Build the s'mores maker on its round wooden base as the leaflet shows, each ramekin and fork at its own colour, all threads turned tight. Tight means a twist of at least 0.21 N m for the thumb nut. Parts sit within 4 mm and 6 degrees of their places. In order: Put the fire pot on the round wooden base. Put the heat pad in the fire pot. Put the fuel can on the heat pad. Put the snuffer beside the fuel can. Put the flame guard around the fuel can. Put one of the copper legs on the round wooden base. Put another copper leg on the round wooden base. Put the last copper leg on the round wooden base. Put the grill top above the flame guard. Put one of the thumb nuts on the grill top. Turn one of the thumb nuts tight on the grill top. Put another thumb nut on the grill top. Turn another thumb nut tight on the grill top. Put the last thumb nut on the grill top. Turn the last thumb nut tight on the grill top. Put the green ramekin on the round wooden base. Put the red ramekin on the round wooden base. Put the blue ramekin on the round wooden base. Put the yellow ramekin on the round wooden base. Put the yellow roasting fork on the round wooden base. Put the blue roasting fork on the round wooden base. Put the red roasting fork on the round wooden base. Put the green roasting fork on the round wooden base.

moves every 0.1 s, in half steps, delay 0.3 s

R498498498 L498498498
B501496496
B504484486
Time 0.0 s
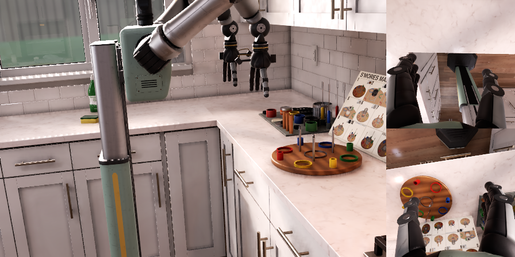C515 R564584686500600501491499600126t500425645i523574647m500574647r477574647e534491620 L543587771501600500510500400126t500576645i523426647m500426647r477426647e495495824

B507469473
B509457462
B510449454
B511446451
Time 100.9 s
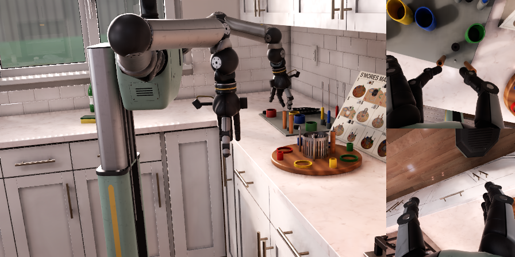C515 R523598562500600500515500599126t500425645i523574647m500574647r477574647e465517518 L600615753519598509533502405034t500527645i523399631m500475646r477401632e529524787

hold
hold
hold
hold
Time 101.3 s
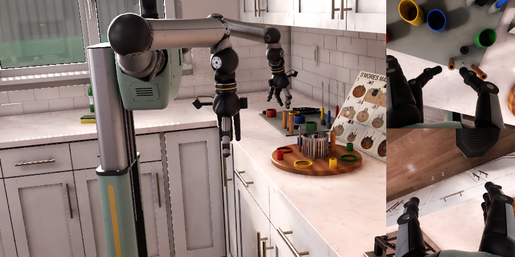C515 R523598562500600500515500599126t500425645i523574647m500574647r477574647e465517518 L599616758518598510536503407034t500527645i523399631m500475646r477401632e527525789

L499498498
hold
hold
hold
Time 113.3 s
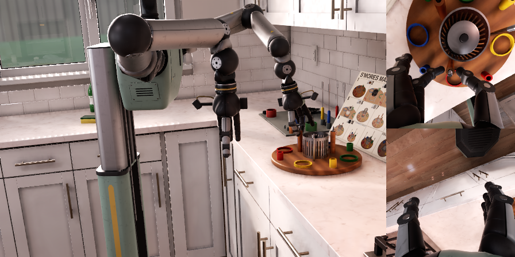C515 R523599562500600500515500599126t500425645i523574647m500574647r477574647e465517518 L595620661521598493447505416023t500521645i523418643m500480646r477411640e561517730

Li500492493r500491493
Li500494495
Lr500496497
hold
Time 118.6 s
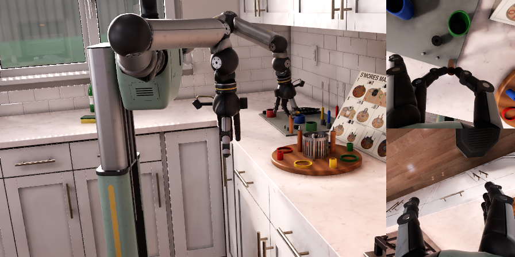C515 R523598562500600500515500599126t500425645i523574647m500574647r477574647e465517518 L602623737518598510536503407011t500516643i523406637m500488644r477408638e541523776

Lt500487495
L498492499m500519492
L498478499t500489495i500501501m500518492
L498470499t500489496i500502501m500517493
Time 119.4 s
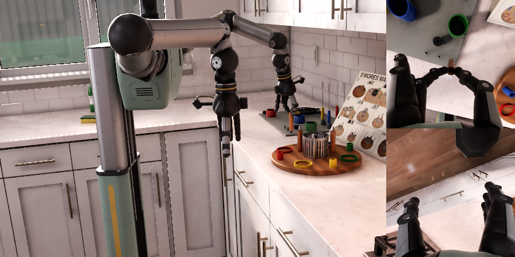C515 R523598562500600500515500599126t500425645i523574647m500574647r477574647e465517518 L602619737518598510536503407011t500516644i523413641m500487645r477416643e540522777

Lm500514494
L498498501t500491497
Lt500492497m500513495
Lm500512495
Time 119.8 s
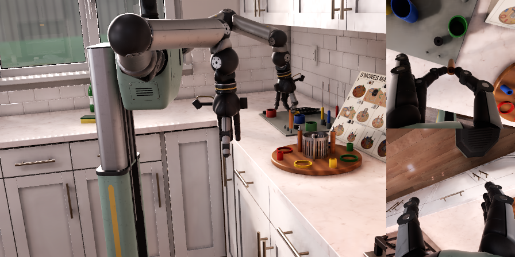C515 R523598562500600500515500599126t500425645i523574647m500574647r477574647e465517518 L602617737518598510536503407011t500517644i523413641m500487645r477416643e539521777

L498498501
Lt500493497m500511495
L498498501
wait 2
L497490472500496500500t500492497m500513495
L497482439500494500500t500491497
L497476415502492501500m500514495e543476439
L499472401500490500500e546472425
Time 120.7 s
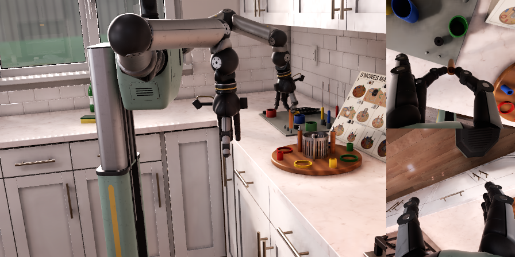C515 R523598562500600500515500599126t500425645i523574647m500574647r477574647e465517518 L602617737518598510536503407012t500517644i523413641m500487645r477416643e539521777

L498468388501488498500
L497468385500488500500t500492497m500512495e545470400
L498466382500488500500m500511495e537460390
L498466380500488500500t500493498m500510496e528458383
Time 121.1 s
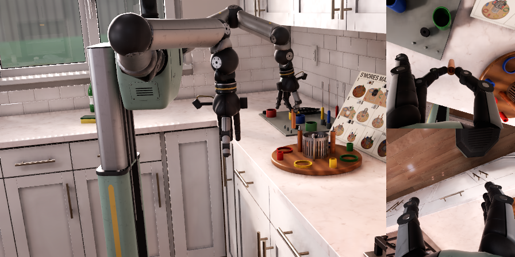C515 R523598562500600500515500599126t500425645i523574647m500574647r477574647e465517518 L602612720517598511541503409011t500517644i523413641m500487646r477416643e547516765

L496468381500488500500t500494498m500509496e521464381
L497468377501486498500e515476380
L496468379499486498500e505476377
L494468379498488499500t500494498m500508497e496478373
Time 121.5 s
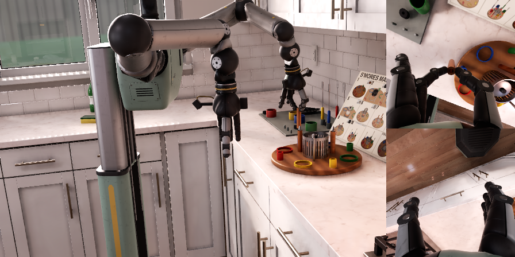C515 R523599562500600500515500599126t500425645i523574647m500574647r477574647e465517518 L602606694516598513550504413012t500517644i523413641m500487646r477416643e555508742

L494466381500488500500e488486371
L495470385501488498500m500509496e478492372
L495472391499488498500e472498379
L494474397499490498500e472514387
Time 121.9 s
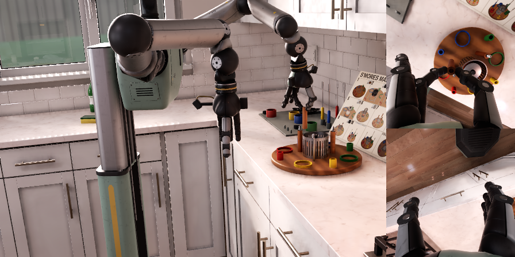C515 R523599562500600500515500599126t500425645i523574647m500574647r477574647e465517518 L601599666515598515559503419012t500517644i523413641m500487646r477416643e556502715

L495478416500492500500
L494484436500494500500t500493498m500510496
L496496468
L498508493
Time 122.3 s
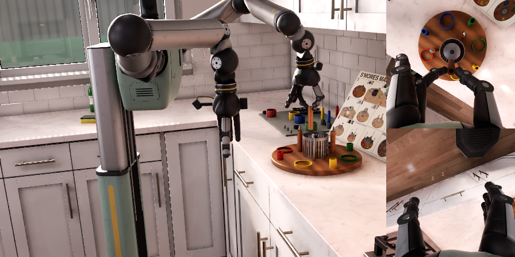C515 R523599561500600500515500599126t500425645i523574647m500574647r477574647e465517518 L600593641515597517566503425012t500517644i523413641m500487645r477416643e550502689

L498510506
L498506506
L497502503
hold
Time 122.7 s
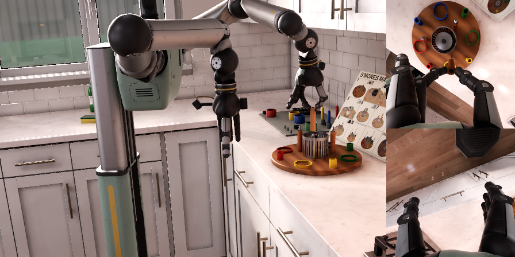C515 R523599561500600500515500599126t500425645i523574647m500574647r477574647e466517518 L599592631514597518568503427012t500517645i523413641m500487645r477416643e547505679

L498498501500498500500t500494498m500509497
Lm500508497
hold
Lt500495498
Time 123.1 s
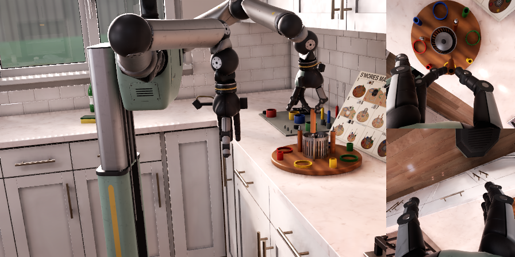C515 R523599562500600500515500599126t500425645i523574647m500574647r477574647e465517518 L600593632514597517568503427012t500517645i523413641m500487645r477416643e547505679

hold
L497498505
Lm500508497
hold
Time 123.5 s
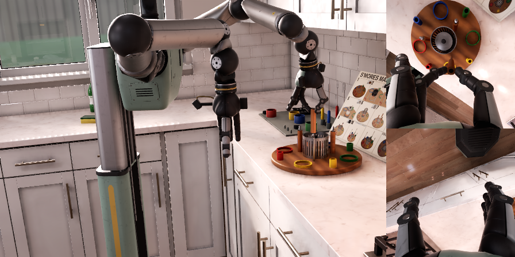C515 R523599562500600500515500599126t500425645i523574647m500574647r477574647e465517518 L600593632514597518568503427012t500517645i523413641m500487646r477416643e547506679

hold
L499502504
L499506504
L499504504
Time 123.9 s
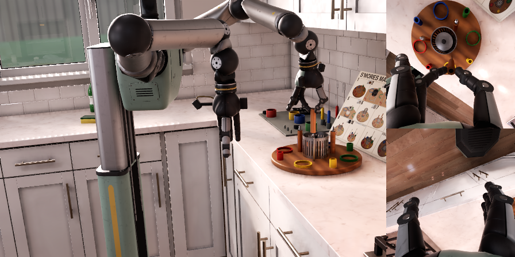C515 R523599562500600500515500599126t500425645i523574647m500574647r477574647e465517518 L600593632514597518568503427012t500517645i523413641m500487646r477416643e547505679

hold
hold
hold
L495504503
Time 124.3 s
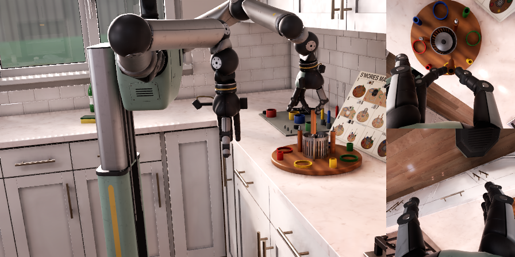C515 R523599562500600500515500599126t500425645i523574647m500574647r477574647e465517518 L600594632514597518568503427012t500517645i523413641m500487646r477416643e547506679

L495508503
L498510501
L498510501
L497506503
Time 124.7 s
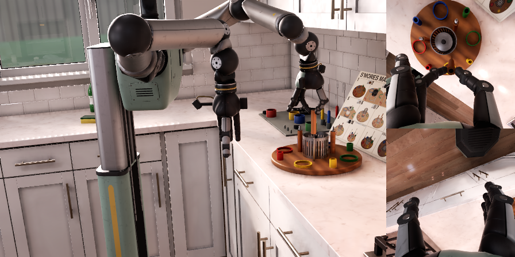C515 R523599562500600500515500599126t500425645i523574647m500574647r477574647e465517518 L600595632514597518568503427012t500517645i523413641m500487646r477416643e548506679

hold
hold
L497502503
L497508503
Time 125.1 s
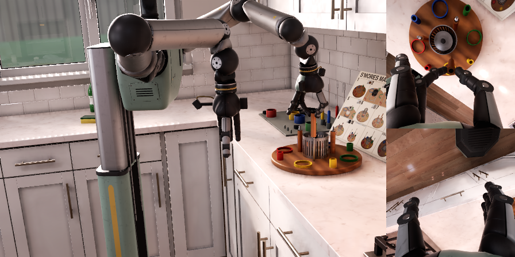C515 R523599562500600500515500599126t500425645i523574647m500574647r477574647e465517518 L600597632514597518568503427012t500517645i523413641m500487646r477416643e548508679

L497512503
L499512504
L499510504
hold
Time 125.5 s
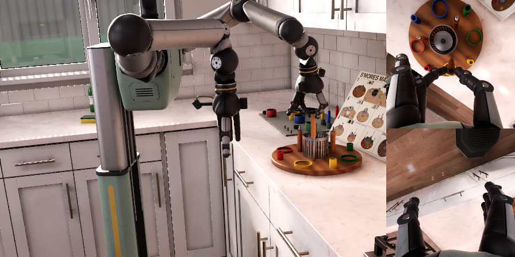C515 R523599562500600500515500599126t500425645i523574647m500574647r477574647e465517518 L600598632514597518568503427012t500517645i523413641m500487646r477416643e548508679

hold
Lm500509496
L495500503
L497516503
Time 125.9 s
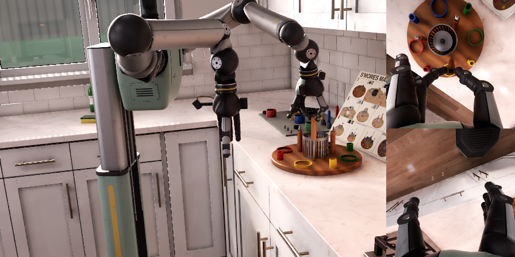C515 R523599562500600500515500599126t500425645i523574647m500574647r477574647e465517518 L600600632514597518568503427012t500517644i523413641m500487646r477416643e549509679

L497534503t500494498m500509496
L497544503t500493498m500510496
L497546503m500511496
L497548503
L497546503
